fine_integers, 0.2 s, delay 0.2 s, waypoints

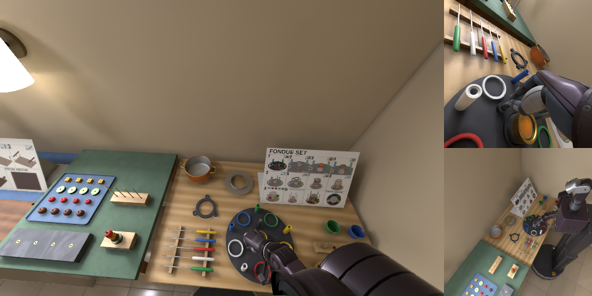R 250 -180 70, 8 -2 -100, 91 41 7, 0, tips 16 33 103, 19 41 105, 5 49 106, -9 36 47, -18 35 43. Base. Head -17 47. Camera 125 -26 824, 65 -20 -73, -29 -96 0
24993,-18026,6980,16680,25679,456,0,1618,3305,10334,1929,4115,10496,545,4856,10607,-860,3589,4704,-1826,3522,4279,0,0,0,-2994,8214

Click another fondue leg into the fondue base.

24934,-18017,6792,16718,25743,495,0,1623,4614,9831,1731,3468,10205,465,3640,9972,-905,3631,4745,-1792,3524,4279,0,-24,-9,-2990,8215
